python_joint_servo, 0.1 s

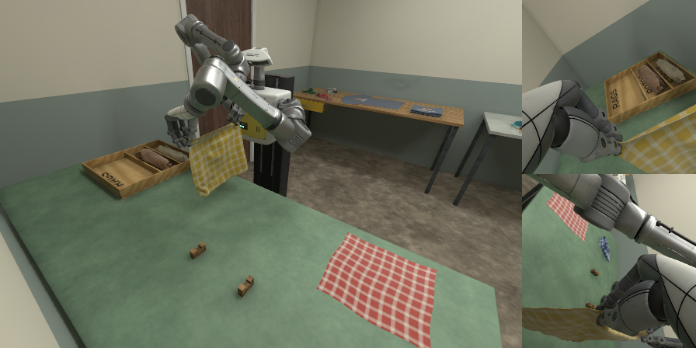R joints 144 32 -97 100 -84 44 -148, 463 191 1138, 47 -12 -87, 38 92 8, 0, tips 18 48 134, 26 57 137, 5 50 134, -12 52 131. L joints 80 49 -29 73 112 -96 -31, 695 193 1123, -8 -17 -98, -15 98 -16, 0, tips 17 -43 136, 25 -54 136, 7 -49 135, -11 -51 131. Torso joints 604. Base. Camera 1122 794 1410, -71 -50 -50, -59 80 3
right.servo_j([2.509, 0.554, -1.696, 1.739, -1.471, 0.769, -2.578])
right.gripper.move(0.000)
right.move_thumb(0.018, 0.048, 0.134)
right.move_index(0.026, 0.057, 0.137)
right.move_middle(0.005, 0.050, 0.134)
right.move_ring(-0.012, 0.052, 0.131)
left.servo_j([1.392, 0.862, -0.505, 1.269, 1.953, -1.670, -0.541])
left.gripper.move(0.000)
left.move_thumb(0.017, -0.043, 0.136)
left.move_index(0.025, -0.054, 0.136)
left.move_middle(0.007, -0.049, 0.135)
left.move_ring(-0.011, -0.051, 0.131)
torso.move(0.604)
base.move(0.000, 0.000, 0.000)

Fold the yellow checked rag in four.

right.servo_j([2.505, 0.522, -1.686, 1.721, -1.470, 0.770, -2.604])
right.move_thumb(0.022, 0.077, 0.119)
right.move_index(0.020, 0.035, 0.126)
right.move_middle(0.005, 0.043, 0.130)
left.servo_j([1.382, 0.888, -0.482, 1.314, 1.944, -1.663, -0.601])
left.move_thumb(0.022, -0.080, 0.118)
left.move_index(0.020, -0.034, 0.127)
left.move_middle(0.006, -0.042, 0.131)
left.move_ring(-0.011, -0.052, 0.131)
